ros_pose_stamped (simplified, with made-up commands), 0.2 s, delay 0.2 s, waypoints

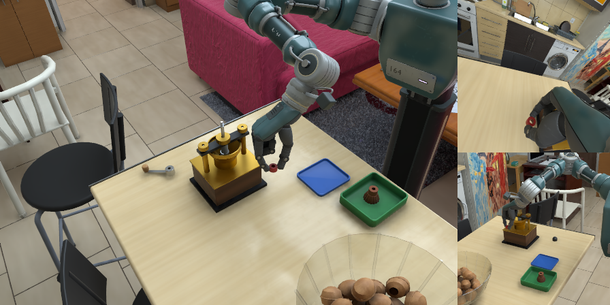R 557 -24 172, 12 20 -97, 86 -51 0, 6, tips 16 32 124, 15 62 125, 6 44 68, -10 41 60, -21 40 54. Camera 1013 424 796, -45 -59 -67, -76 65 -7
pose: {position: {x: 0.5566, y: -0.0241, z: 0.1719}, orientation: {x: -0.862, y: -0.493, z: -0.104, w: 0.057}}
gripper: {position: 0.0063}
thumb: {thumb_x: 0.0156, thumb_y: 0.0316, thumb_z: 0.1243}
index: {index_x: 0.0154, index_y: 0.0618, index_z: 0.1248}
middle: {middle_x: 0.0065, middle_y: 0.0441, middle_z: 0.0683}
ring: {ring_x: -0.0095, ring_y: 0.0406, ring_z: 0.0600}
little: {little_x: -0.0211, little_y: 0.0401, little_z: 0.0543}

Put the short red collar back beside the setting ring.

pose: {position: {x: 0.5626, y: -0.1026, z: 0.2333}, orientation: {x: -0.797, y: -0.593, z: -0.094, w: 0.071}}
gripper: {position: 0.0000}
thumb: {thumb_x: 0.0159, thumb_y: 0.0347, thumb_z: 0.1236}
index: {index_x: 0.0165, index_y: 0.0585, index_z: 0.1238}
middle: {middle_x: 0.0064, middle_y: 0.0441, middle_z: 0.0684}
ring: {ring_x: -0.0097, ring_y: 0.0399, ring_z: 0.0605}
little: {little_x: -0.0210, little_y: 0.0396, little_z: 0.0541}
